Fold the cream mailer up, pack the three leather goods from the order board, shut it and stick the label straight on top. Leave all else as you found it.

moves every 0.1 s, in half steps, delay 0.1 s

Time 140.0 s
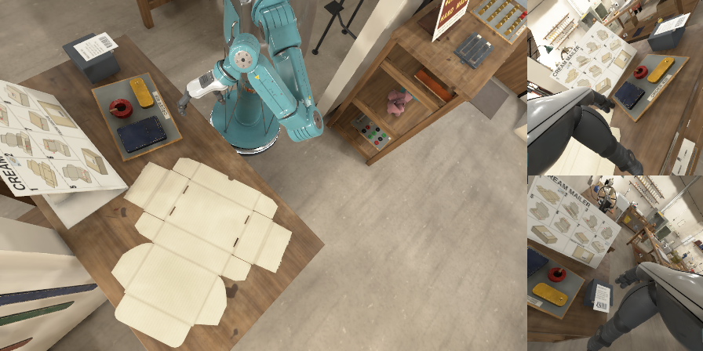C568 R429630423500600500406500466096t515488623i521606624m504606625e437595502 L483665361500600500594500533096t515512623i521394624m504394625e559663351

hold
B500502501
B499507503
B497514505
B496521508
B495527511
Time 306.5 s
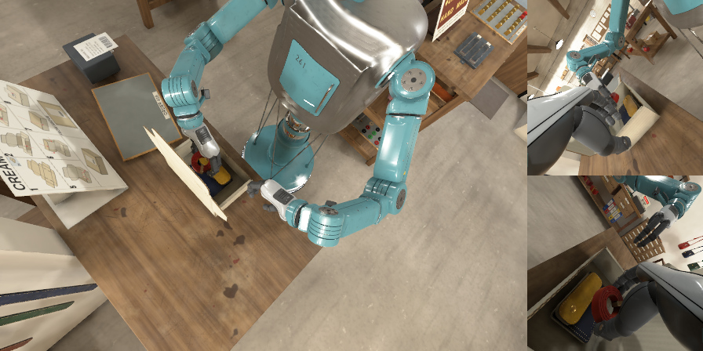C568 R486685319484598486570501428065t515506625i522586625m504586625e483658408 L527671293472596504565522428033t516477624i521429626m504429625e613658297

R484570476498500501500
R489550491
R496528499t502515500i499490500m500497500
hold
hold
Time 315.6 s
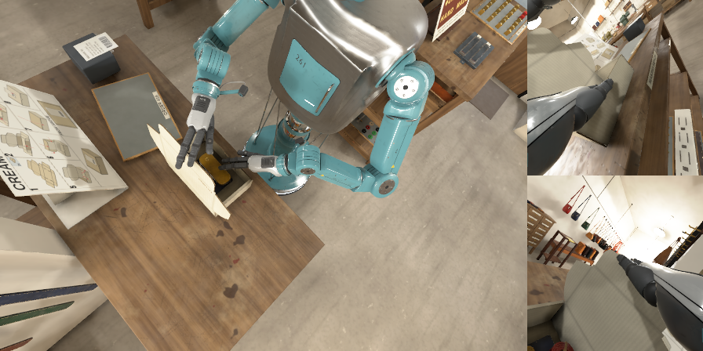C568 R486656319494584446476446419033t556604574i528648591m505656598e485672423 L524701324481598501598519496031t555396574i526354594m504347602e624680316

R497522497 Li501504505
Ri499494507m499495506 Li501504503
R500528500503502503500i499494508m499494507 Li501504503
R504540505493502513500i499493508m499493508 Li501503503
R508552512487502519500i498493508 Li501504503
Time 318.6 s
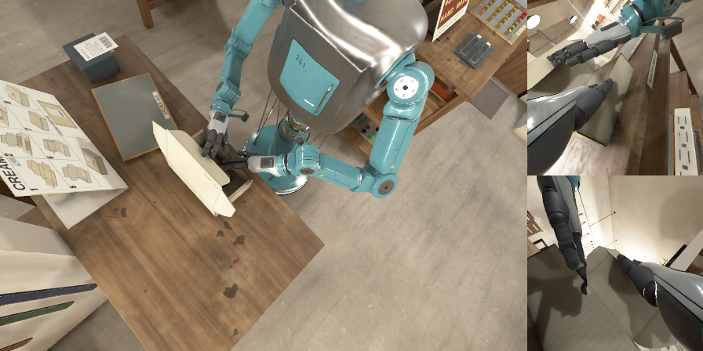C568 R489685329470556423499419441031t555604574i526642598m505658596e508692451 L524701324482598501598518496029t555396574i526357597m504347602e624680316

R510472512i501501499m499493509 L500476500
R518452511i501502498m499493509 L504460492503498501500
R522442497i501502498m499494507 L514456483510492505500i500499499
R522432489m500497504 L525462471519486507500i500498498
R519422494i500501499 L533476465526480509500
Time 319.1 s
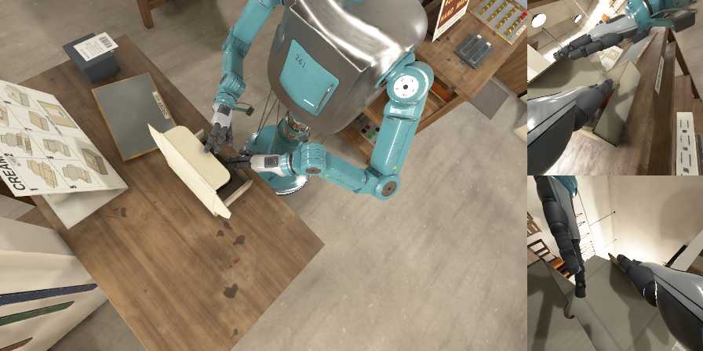C568 R492675330470557424498420440028t555604574i527643598m503651605e506691451 L526693322480598505598520501029t555396574i527358599m504347602e624678313

R510426514m501499501 L536484462528478510500
R499446538m501502497e465482517 L538486461529476512500
R494472542 L539486458529476512500
R496490522 L539488458529476512500e553494517
L538490459530476510500e548496519
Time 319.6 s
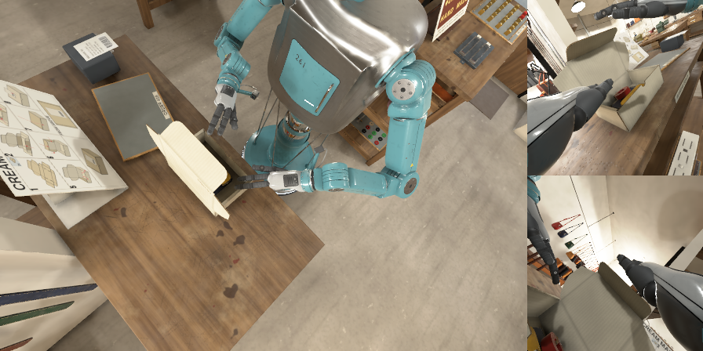C568 R493661336470558424498420440029t555604574i527643597m504653603e499687450 L535688312468592524593526527029t555396574i527357597m504347602e639675315

R499500498 L538490461530476510500e546494519
R500500500 L535486464529476512500e542494521
L529486466529476512500e532500522
L514482471528476510500
L494480481528478510500
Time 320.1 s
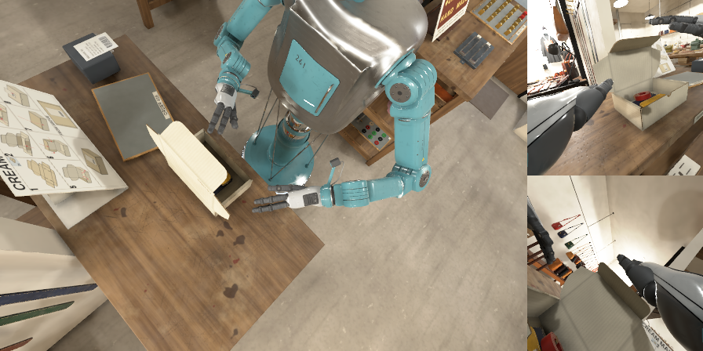C568 R494661336470558424498420440029t555604574i527643597m504653602e498687451 L543684303452579539581524553029t555396574i527357597m504347602e650674320

L477476488529478512500
L472474490529476512500
L470474490528476510500
L470474492528476510500
L470474492529476512500
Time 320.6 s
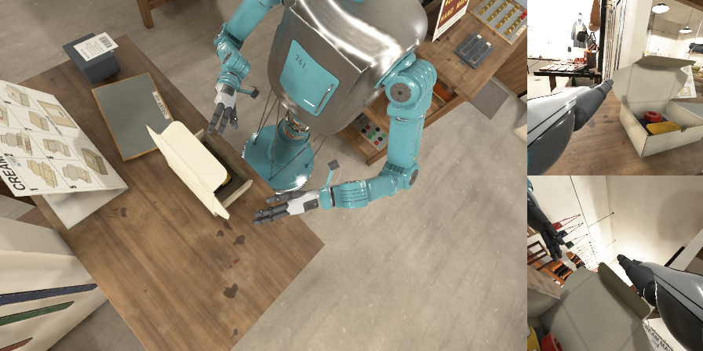C568 R493661336470558424498420440029t555604574i527643597m504653602e499687451 L536677300436562546566514574029t555396574i527357597m504347602e645679323

L470474492529476512500
L470474492529476512500
L470474492528476510500
L469474493528476510500
L469474495529476512500
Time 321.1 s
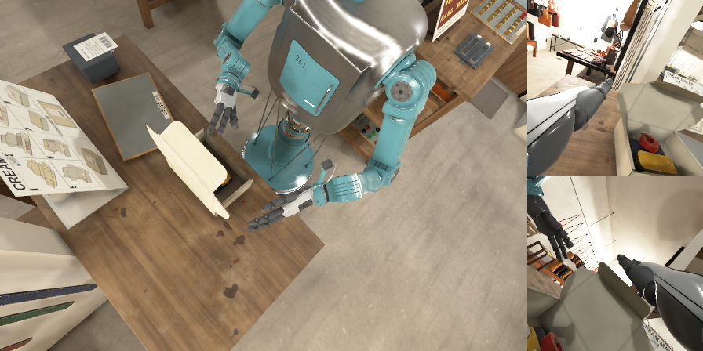C568 R493661336470558424498420440029t555604574i527643597m504653602e499687451 L528669298420542544547498588029t555396574i527357597m504347602e634686328

L469476495529476512500
L469474495529476512500
L469474495528476510500
L469474495528476510500
L475480495523482507500e457504516
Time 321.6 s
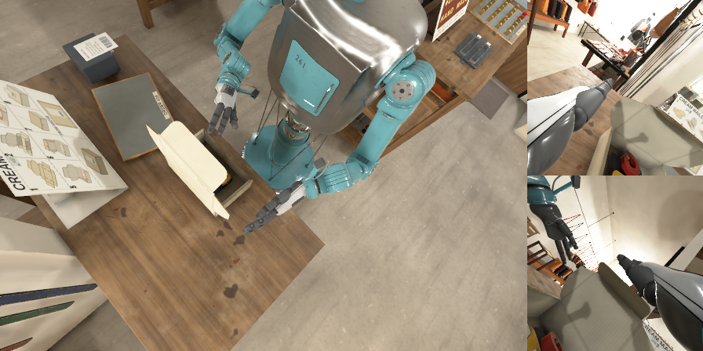C568 R493661336470558424498420440029t555604574i527643597m504653602e499687451 L519660295408521532527475593029t555396574i527357597m504347602e616692336

L487490498512490505500e483500505
hold
hold
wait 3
R498500501
hold
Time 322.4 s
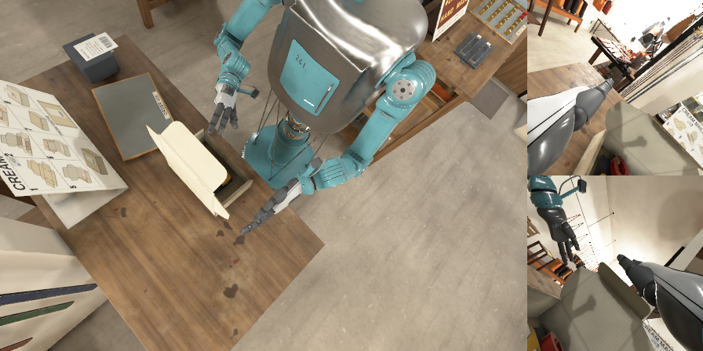C568 R493661336470558424498420440029t555604574i527643597m504653602e499687451 L517659295406517529523470593029t555396574i527357597m504347602e613692337

hold
hold
R485498513497504484500 L487498493e499494484
R470496524494506468500 L474496489e496488468
R463498530493506463500 L467498487e487488473
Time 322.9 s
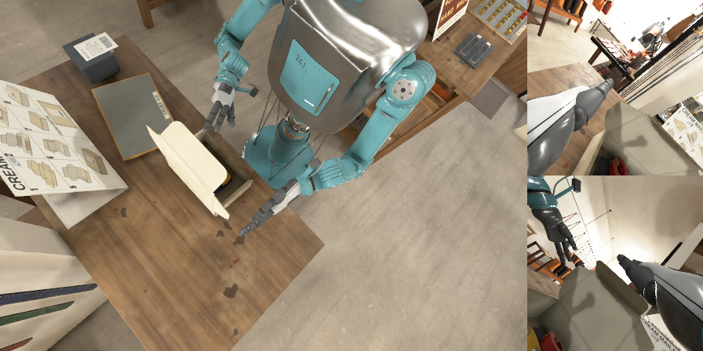C568 R490661339475559423488420442029t555604574i527643597m504653602e499687453 L514659294406517529523470593029t555396574i527357597m504347602e613690333

R465498530493508463500 L468498491
R465496530493508463500 L470498497
R465498528494508462500 L471498501
R463498528494508462500 L472500504e482496495
R463498528493508463500 L475500508e489494491
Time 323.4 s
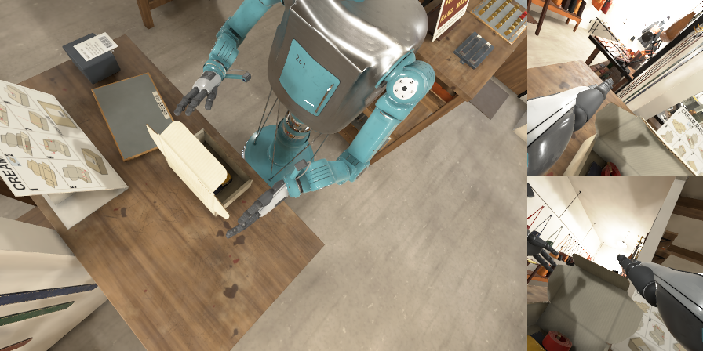C568 R482661345489561421459425448029t555604574i527643597m504653602e501688458 L507658293406517529523470593029t555396574i527357597m504347602e608689332

R465498530493508464500 L487500504
R465500530493508464500
R466498525493508463500 L500500500
R467500521493508463500
R472500511493508463500
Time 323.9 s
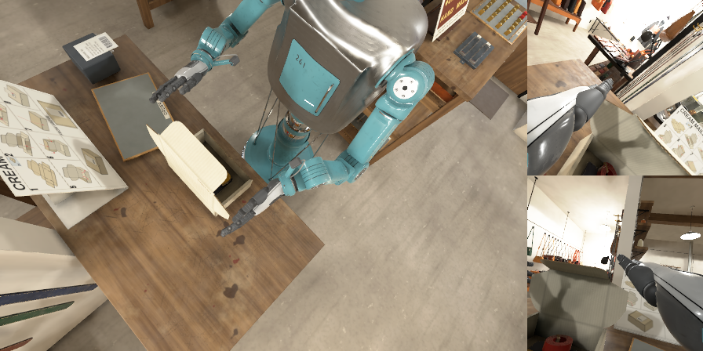C568 R474660353504556417433440456029t555604574i527643597m504653602e502687463 L504658294406517529523470593029t555396574i527357597m504347602e607688330

R477500501493508463500
R481500491493508463500
R480500489493508464500
R482498489495508464500
R482500489494508462500
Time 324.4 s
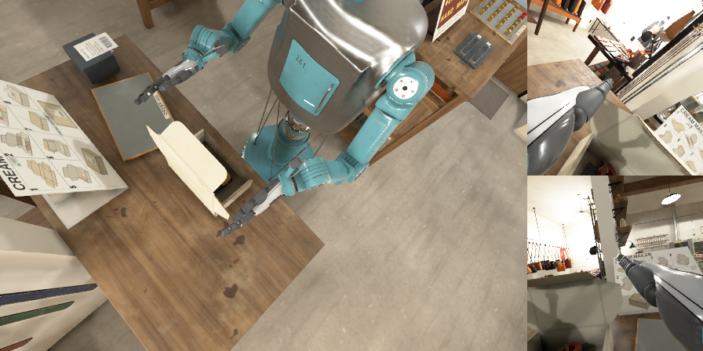C568 R468659352517546413412467466029t555604574i527643597m504653602e504690456 L504658294406517529523470593029t555396574i527357597m504347602e607688330

R482500489493508463500
R482500489493508463500
R482498489493508463500
R482500489493508463500
R484502488493508464500
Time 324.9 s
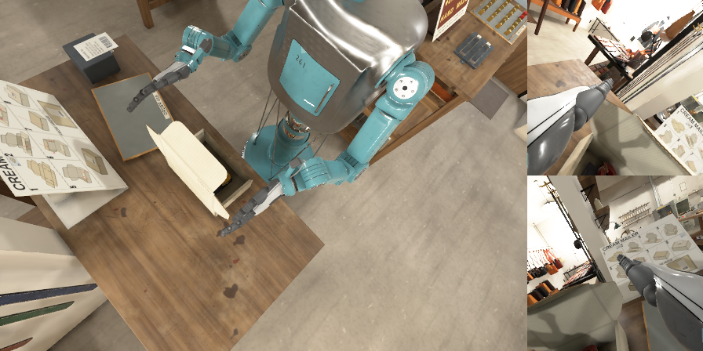C568 R464659349524534409404495473029t555604574i527643597m504653602e506691448 L504658294406517529523470593029t555396574i527357597m504347602e607688330

R484502488493508464500e498498473
R484500488493508463500e483492486
R485500484493506464500e479490488
R497500471496504474500e484490482
R510500457497504484500e487492477
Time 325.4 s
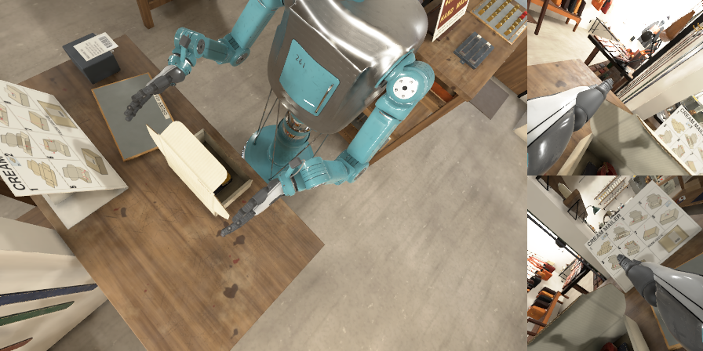C568 R460659345527520406406525478029t555604574i527643597m504653602e504690443 L504658294406517529523470593029t555396574i527357597m504347602e606688330

R517500453e485490479
R517500459e483490486
R511500476500500500500e489492493
hold
hold
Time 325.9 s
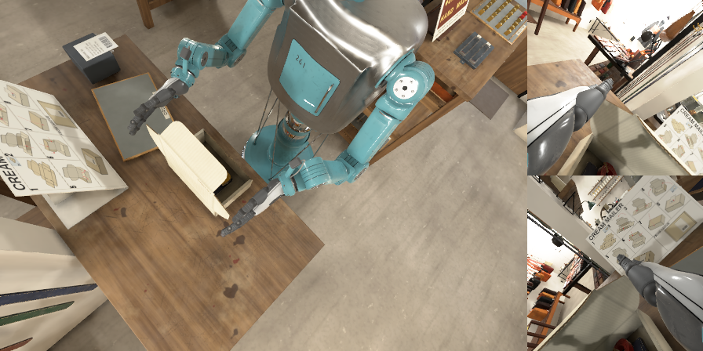C568 R463659335527518405407530479029t555604574i527643597m504653602e501688438 L504658294406517529523470593029t555396574i527357597m504347602e607688330

R500500500
R501500497 L497500503
R514500485 L486500515e497498497
R528500475e504500484 L479500525e496496493
R530500482e497500497 L487500525e499500498
R525500499e497500509 L499500523
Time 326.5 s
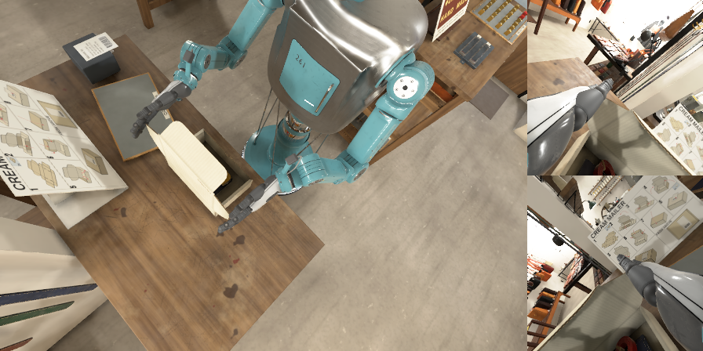C568 R467659332527518405407530479029t555604574i527643597m504653602e501688436 L501658297406517529523470593029t555396574i527357597m504347602e606688330

R524502509e504504513 L508502525
R528502510 L511502528
R534502508 L510502532
R535502506i500498503 L507504536e513506509
R539502503i500497504m500498502 L504502539e514504504
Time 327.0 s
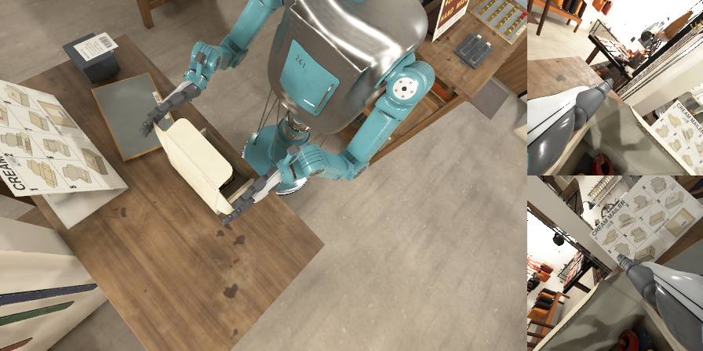C568 R473659335525518405406529481031t555604574i527646593m504655600e504689440 L505659303405517527521471593032t555396574i527354594m505345600e609690333

R540502500i500496505m500498503 L500502540i499504504m500503504e513502500
R539502496m500498503e504502507 L497502539i499504505m500503504e508502506
R534502496i499496504e493498511 L496504535
R535502491i499496504m500499501e497500503 L490504536i499503503m499502502
R536502487m500499501e499500496 L487502538i499502502m499501500e494502508
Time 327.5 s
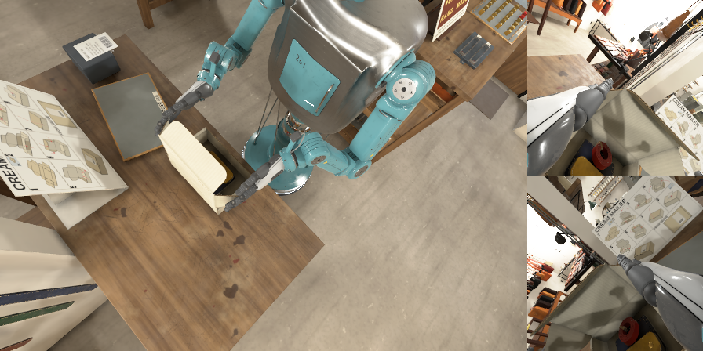C568 R481659336526518405406529480029t555604574i527643597m504653602e506690441 L505659311406517528522471593029t555396574i527357597m505346602e610691335

R533502484i499498502e496498493 L485502532i499501501m499501500e495498497
R526502483i499498502e495496491 L483502526i499501501e494496494
R522502483i499498503e500498487 L484502522i499501502m500501501e491496492
R517500482m500499500 L483500518e491496492
R514500485i499498503m500499500 L485502513i499502503m500502502e490496495
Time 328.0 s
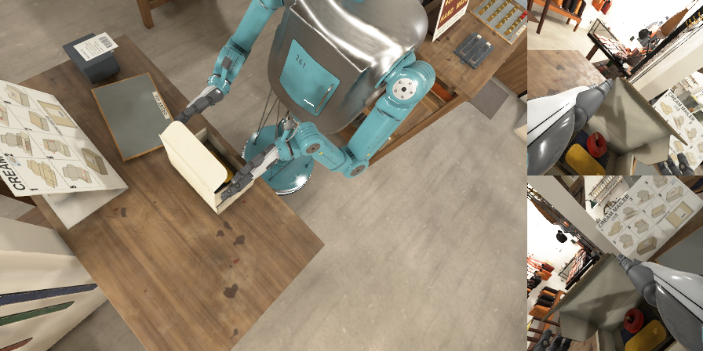C568 R488659332526518405406529480029t555604574i527643597m505654602e506690439 L502659318406517528522471593030t555396574i527356596m504346601e609691336

R511502488e491496497 L488502510i499502502
R495502506m500498502e479494513 L505502496i499501501
R475502522i499498503m499499501e473492529 L520500477m500502503
R456500534m499500501 L534500456i499502502
R445500540i499499501m500500501 L541500443i500502502m500502503
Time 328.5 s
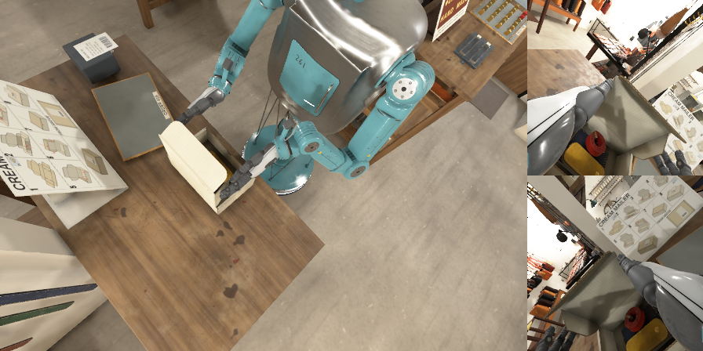C568 R487659333526518405407529480029t555604574i527643598m504653602e503689440 L503659318406517528522471593029t555396574i526356597m504347602e610690334

R443500547i500501498 L547500443i501501501m500499500
R450498555i501502497 L556498449i501499499m500499499e565482467
R445494567i501501498 L567494446e577476464
R443490572 L570490441i500499499m500500499e582470466
R460492548m500500499 L546492461e554478479
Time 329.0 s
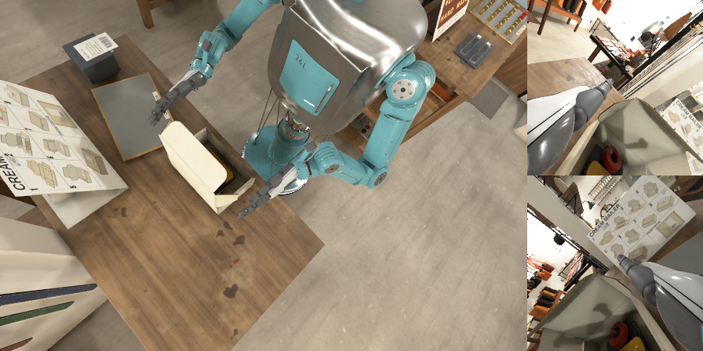C568 R472658348527518405407530479029t555604574i527643597m504653602e494683461 L518658302406517529523470593029t555396574i527357597m504347603e630684323

L518496484
R498502501 L501502497
hold
hold
hold
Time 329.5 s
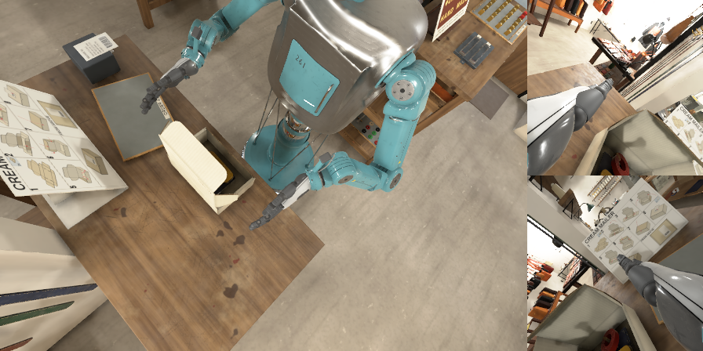C568 R468658353527518405407530479029t555604574i527643597m504653602e493682463 L522658298406517529523470593029t555396574i527357597m504347602e632683322

Rt503498501i499499502m500500501
Rt517484509i498491510m500494507
Rt523457527i496482517m500479517
Rt505429542i495468523m500469519
Rt465410543i496475517m500461516
Rt440421525i498480510
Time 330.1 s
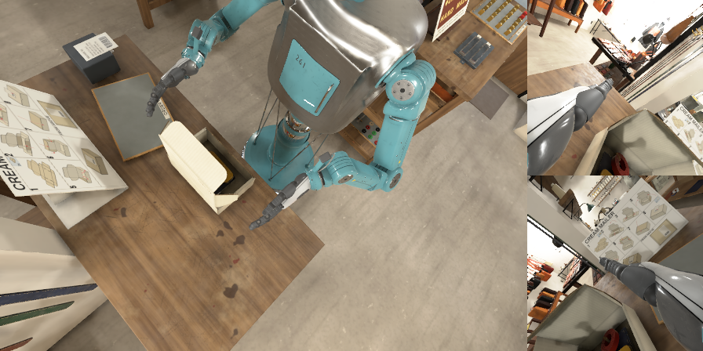C568 R468658353527518405407530479047t577568598i523626614m504634617e493682463 L522658298406517529523470593029t555396574i527357597m504347602e632683322

hold
Rt473476498m500495501
hold
Rt496497499 Lt503502501i500501501
Lt519519512i498509510m500506507
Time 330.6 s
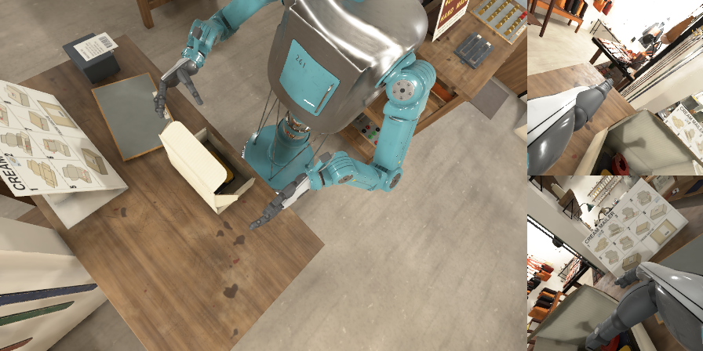C568 R468658353527518405407530479096t517488623i521602625m504606626e493682463 L522658298406517529523470593029t555396574i527357597m504347602e632683322

Lt522548530i497520518m500519515
Lt500576545i496528522m500533520
Lt457591540i496527517m500536516
Lt442573522i497520510m500525509
Lt458542505m500515503
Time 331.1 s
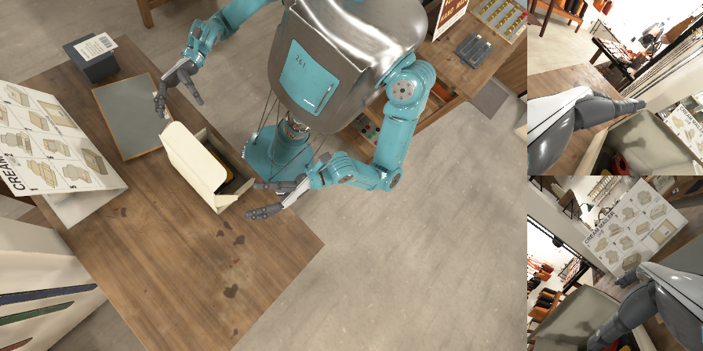C568 R468658353527518405407530479096t515488623i521602626m504606626e493682463 L522658298406517529523470593071t564467619i523384620m504378622e632683322

Lt481521497m500507501
Lt493509498
R494498500502494506500t500505501i500497500m500494500 L498498494493504498500t493495500i500503500m500507500
R484494496503486518500t500510501i500491500m500489500 L496494487480514498500t495489501i500508500m500512500
R479490494504480528500t500512501m500489500 L493490479472520496500t497487501i500508499m500512500
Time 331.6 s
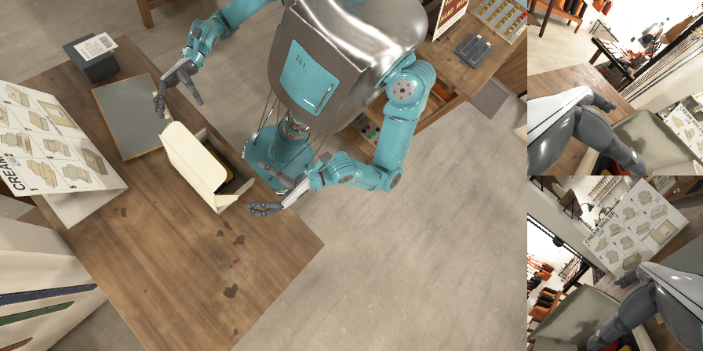C568 R468658353528518406407528478096t515489623i521600626m504605626e492682463 L522658298406518530524472593096t518511623i521400626m504395625e632682321

R479488492506478532500t500513500i500495498m500489499 L495488476469522495500t499490500m500512500
R477488494506478532500t500512500i500494499m500488500 L495488476469522495500i501507499m500512500
R477488494505476530500t500512500i500490500m500488500 L493488479469522495500i501511500m500512500
R479488494505476530500t500505500i500497500m500499500 L493488479469522495500t500498498i500506500m500505500
R479488492505478530500t501518498i500488499m500495499 L493488477469522495500t500493500i500505500m500505500
